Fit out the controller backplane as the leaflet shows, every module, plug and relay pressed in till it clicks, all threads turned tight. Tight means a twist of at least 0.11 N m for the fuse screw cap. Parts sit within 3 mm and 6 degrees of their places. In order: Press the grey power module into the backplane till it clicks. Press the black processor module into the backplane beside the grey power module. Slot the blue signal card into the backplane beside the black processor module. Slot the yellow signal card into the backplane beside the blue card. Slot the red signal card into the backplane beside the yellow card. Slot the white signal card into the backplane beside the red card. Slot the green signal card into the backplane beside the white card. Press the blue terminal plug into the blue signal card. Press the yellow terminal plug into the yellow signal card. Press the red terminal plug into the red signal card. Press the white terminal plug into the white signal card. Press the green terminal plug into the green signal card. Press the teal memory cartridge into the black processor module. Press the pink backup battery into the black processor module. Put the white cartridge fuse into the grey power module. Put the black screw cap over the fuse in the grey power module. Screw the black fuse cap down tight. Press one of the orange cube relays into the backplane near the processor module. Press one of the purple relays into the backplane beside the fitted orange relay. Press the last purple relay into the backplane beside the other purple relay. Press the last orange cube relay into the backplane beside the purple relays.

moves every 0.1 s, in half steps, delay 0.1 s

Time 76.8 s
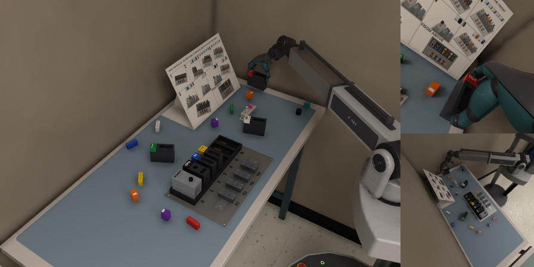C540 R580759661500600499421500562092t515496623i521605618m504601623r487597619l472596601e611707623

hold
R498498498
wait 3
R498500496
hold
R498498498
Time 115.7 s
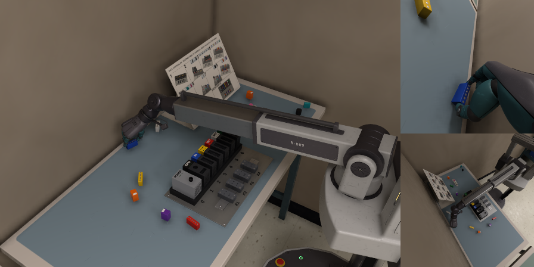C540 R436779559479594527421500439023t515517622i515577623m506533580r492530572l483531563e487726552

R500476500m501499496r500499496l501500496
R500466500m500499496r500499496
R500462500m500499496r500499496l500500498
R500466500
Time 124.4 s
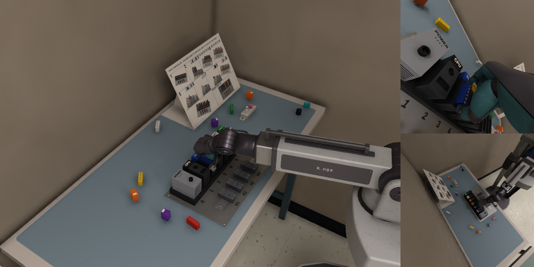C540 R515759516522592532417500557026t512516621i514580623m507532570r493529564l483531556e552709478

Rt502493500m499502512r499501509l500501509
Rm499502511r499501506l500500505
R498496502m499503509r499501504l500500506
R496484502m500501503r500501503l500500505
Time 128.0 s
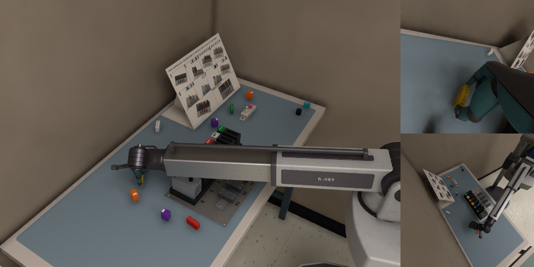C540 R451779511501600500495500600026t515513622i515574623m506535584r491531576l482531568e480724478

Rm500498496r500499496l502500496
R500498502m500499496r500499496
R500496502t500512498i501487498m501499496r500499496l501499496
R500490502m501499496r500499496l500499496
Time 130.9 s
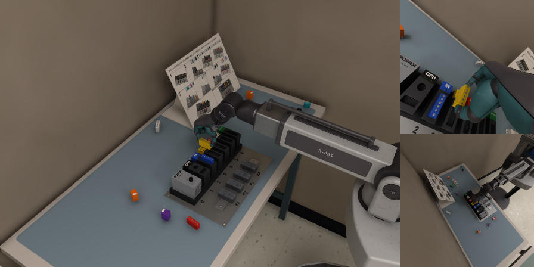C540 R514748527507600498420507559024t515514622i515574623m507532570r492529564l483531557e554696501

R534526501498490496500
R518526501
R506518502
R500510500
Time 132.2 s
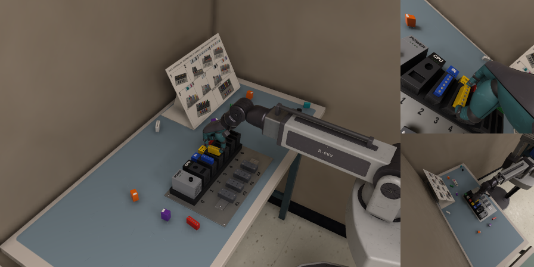C540 R521756527507600494416509554024t514514622i515574623m507532570r492529564l483531557e563702504

R500506502503500508500
R504508498509500513500
hold
R500506500
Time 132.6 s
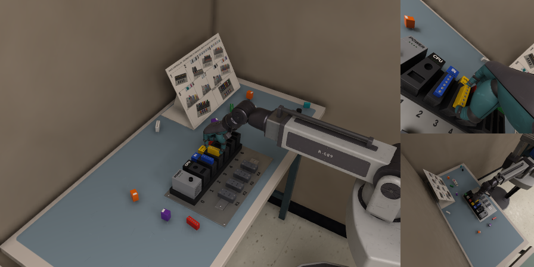C540 R521757527502600497416503554024t514514622i515574623m507532570r492529564l483531557e566704502

hold
hold
R500506500502500502500t501516497i502484498m500500501
R500510500504502504500t502524494i503476495
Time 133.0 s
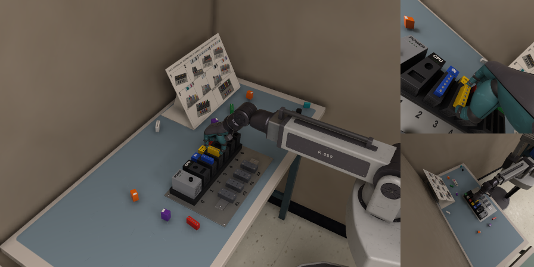C540 R521757527501600498416502554024t514514622i514574623m507532570r492529564l483531557e566705502

R500514500t503525494i504474495
R498518502
R498518502t502523494m500501500
R498520502
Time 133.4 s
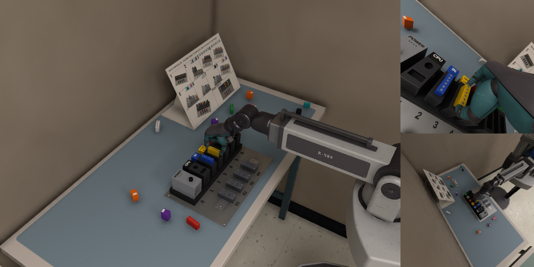C540 R521758527498600499416499555023t514515622i515574623m507532570r492529564l483531557e567706501

hold
hold
R498510502
R498504502t502517496i502480496
Rt500506499i500493499r500500499
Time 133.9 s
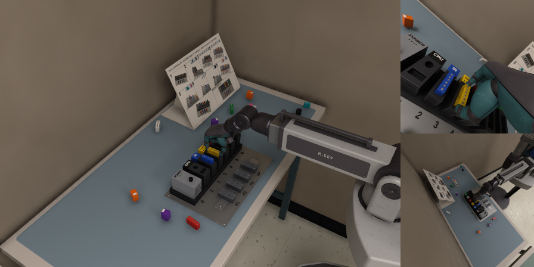C540 R521759527499600499416499555023t514515622i516574623m507533570r492529564l483531557e567707501

R498504500t500499500i500501500r500500501
R498502500r499500500
R498502502t500499500i501500500r500500499
Rt500499500i501500500r500500499
Rt500497500i500503500
Rt501494500i500508500m500500505r500500503l500500504
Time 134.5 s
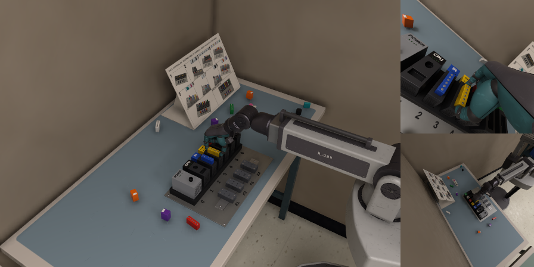C540 R521759527499600499416499555026t514513622i516576623m507533570r492529564l483531557e567707501

Rt501490499i500511499m499501510r500499505
Rt501493500i500509499m499502511r499501509l500500509
Rt500497500m499503510l500499507
R498496500t500502501m500502507l500501507
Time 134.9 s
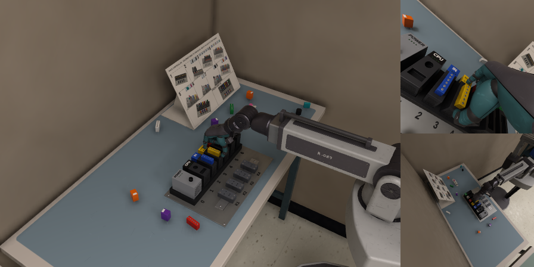C540 R521759527499600499416499555041t515504622i516587623m506534579r492528570l483531561e567707501

R498486498t500503500i499500500m500502505r500501503l500501506
R495474488r500501503l500502504
R487464463500502500500
R477466438500504500500r499501501l500501502
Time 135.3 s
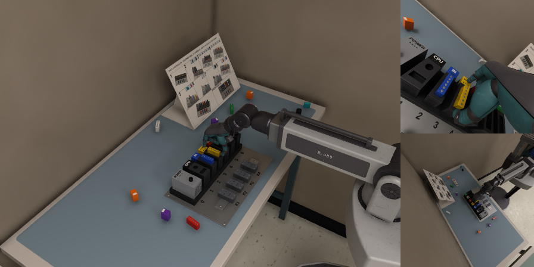C540 R521756526499600499416499555041t515506622i515588622m506536586r492530577l482532569e567704499

R466482419500506500500
R457498404498506498500
R454508398498506498500
R458510398498506500500
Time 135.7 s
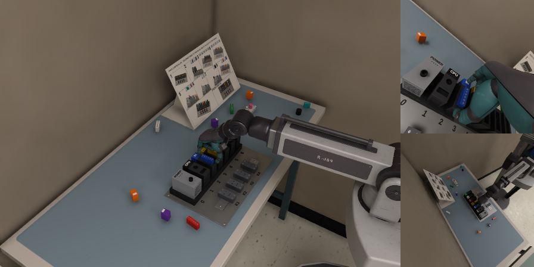C540 R514751508499600499419500558040t515507622i515588622m506536586r491531578l482532570e562701484

R466512397498506500500
R472512395498506500500
R478512394498506500500
R482518396498506498500
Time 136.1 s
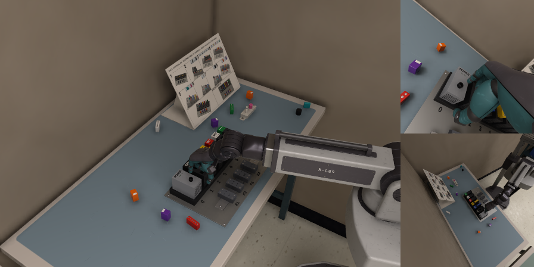C540 R507754485500600499422500562040t515507622i515588622m506536586r491531578l482532570e555702465

R482526402498506498500
R483534416498506500500
R487540441
R491542465
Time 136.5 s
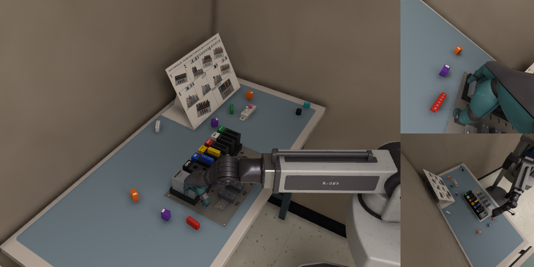C540 R503759463500600500425500566040t515507622i515588622m506536586r491531578l482532570e551707447

R493532485498500500500
R496522496
hold
hold
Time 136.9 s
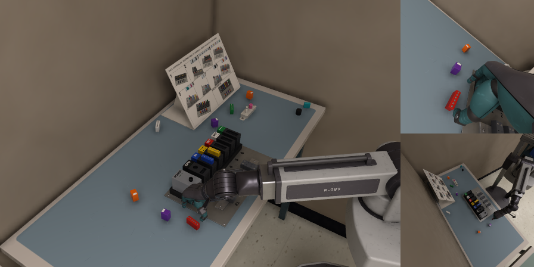C540 R502766458500600499425501567040t515507622i515588622m506536586r491531578l482532570e550712443

hold
hold
R498516504502502498500
R498534506i500499500
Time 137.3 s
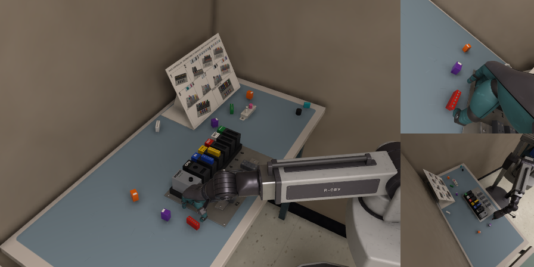C540 R502767458500600499426501567040t515507622i515588622m506536586r491531578l482532570e550713443

R498546506t500504500i500495501
R498550504t500507500i500492501
R500540502t500510500i500492500
R500524502t500508500i500496500
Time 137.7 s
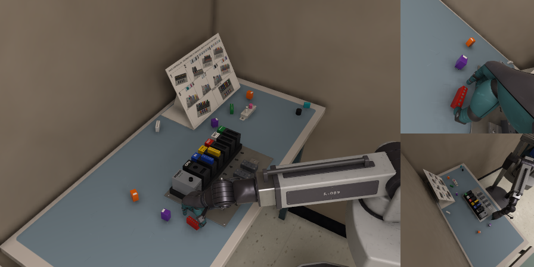C540 R502777459501600500426501567033t515511622i515582623m506536586r491531578l482532570e549720443

R500510502t500506500i500498500
Rt500497500i500496500
Ri500494500l501500500
Rt501501499i501489499m500498496r500499496l501499497
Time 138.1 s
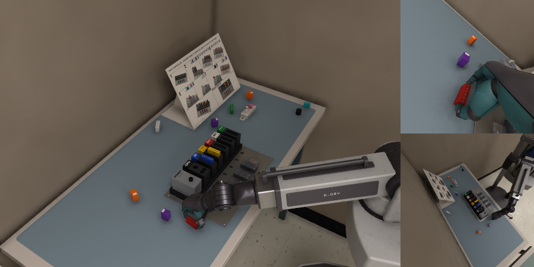C540 R502779459501600500426501567027t515515622i515579623m506537587r491531578l482532570e549723443

Rt501508499i501488499l502499496
Rm500498496r501499496
Rt500512498i501488499m500498496r501499496l502500496
Rt500513498i501487499m500498496r500499496l501499496
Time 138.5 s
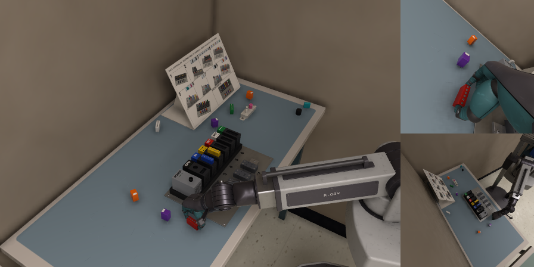C540 R502779459501600500426501567025t516514622i515574623m506534583r492530575l483531566e549723443

R498496502m500499496r500499496
R498492502i501486498m500499496r500499496l501499496
R500484502m500499496r500499496l501500496
R500476502i501487498m500499496r500499496
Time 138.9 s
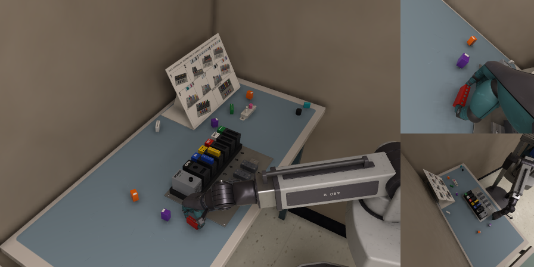C540 R502778459501600500426501567024t515514622i515574623m506533578r492529570l483530561e549722443

R500466502m500499496r500499496l500500498
R500462502m500499496r500500496l500501498
R500466502
R500474502m500500497r500500497
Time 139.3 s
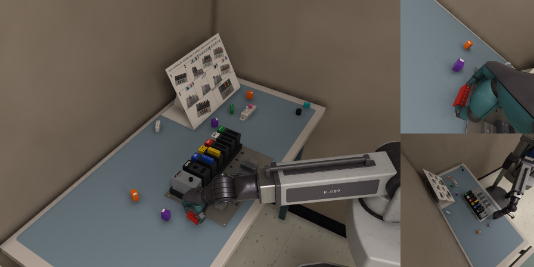C540 R502770459501600500426501567023t515514622i515574623m507532573r492528566l483531558e549716443

R498486502
Rm500501498r500500497
hold
hold
R500488504
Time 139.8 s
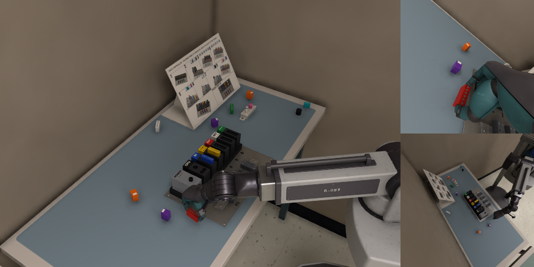C540 R502768459501600500426501567024t515514622i515574623m507532570r492528564l483531557e549714443

R501472508
R506454523
R511440539500498498500
R515442563498496498500
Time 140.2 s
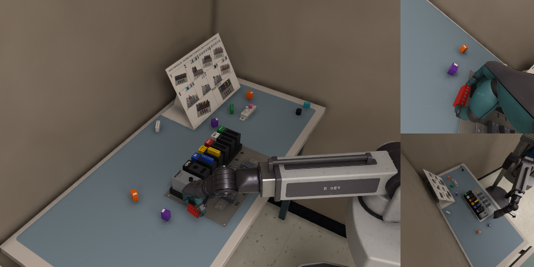C540 R502762461501600500426501567024t515514622i515574623m507532570r492528564l483531557e550709445

R519450588498496498500
R522462604498494498500
R523472608498494498500
R528482607498494498500
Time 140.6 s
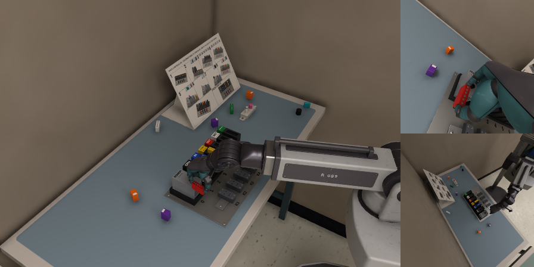C540 R507751478503600498423503564024t515514622i515574623m507532570r492528564l483531557e554699460

R532486607498496498500
R540490606500496498500
R544490602500494498500
R544490604498494498500
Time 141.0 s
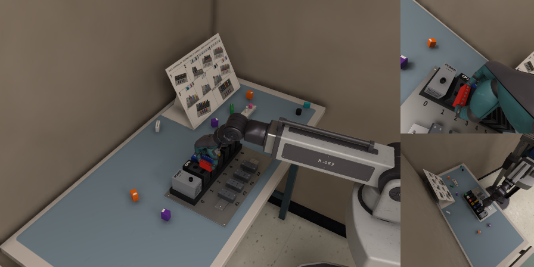C540 R514747501504600496421506561024t515514622i515574623m507532570r492528564l483531557e559696479

R538490601498496496500
R533496595498496496500
R527502586500496498500
R522512574500496498500
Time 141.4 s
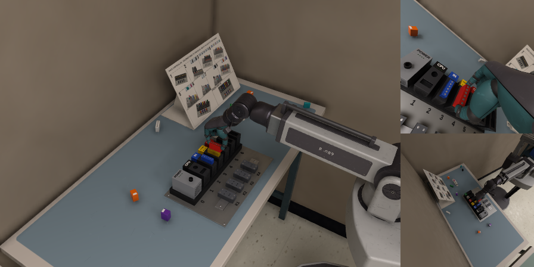C540 R523745523506600494418508557024t515514622i515574623m507532570r492528564l483531557e565694499

R519520560
R513528541500498498500
R506530525
R501526512
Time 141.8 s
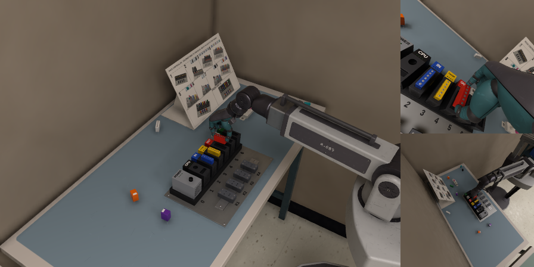C540 R527749536507600494417510555024t515514622i515574623m507532570r492528564l483531557e568697511

R500518504
R500508502500500500500
hold
R498500500
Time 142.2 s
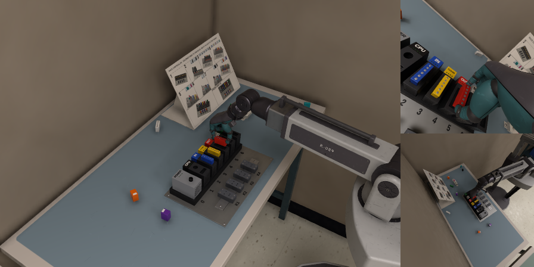C540 R528753538507600494417510555024t515514622i515574623m507532570r492528564l483531557e568700512

hold
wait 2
R498506498498500500500
R498514496498498502500
R498516498498498502500
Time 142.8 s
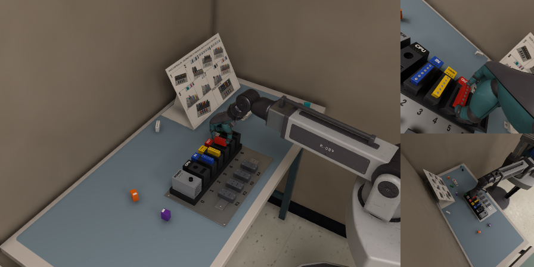C540 R528754538507600493417510555024t515514622i515574623m507532570r492528564l483531557e568701512

R498512502
R496508504
hold
R500506500506500506500
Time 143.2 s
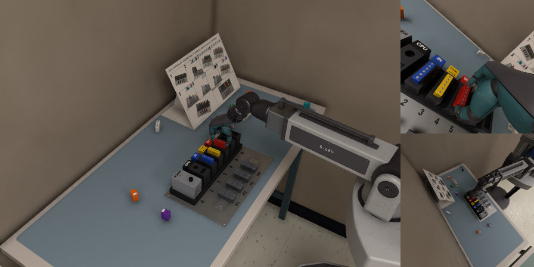C540 R527757537507600492416510554024t515514622i515574623m507532570r492528564l483531557e568703513

R504510498509500513500
hold
R500506500502500504500
hold
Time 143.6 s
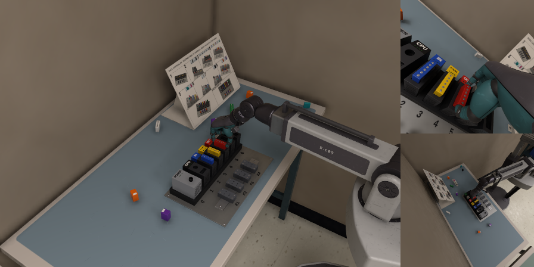C540 R528757537501600496416503554024t515515622i515575623m507532570r492528564l483531557e571705511

hold
R498506502t500515497i502483498m500500501
R500508502498500504500t501523495i504475495r499501499
R500514502t501524494i504474495
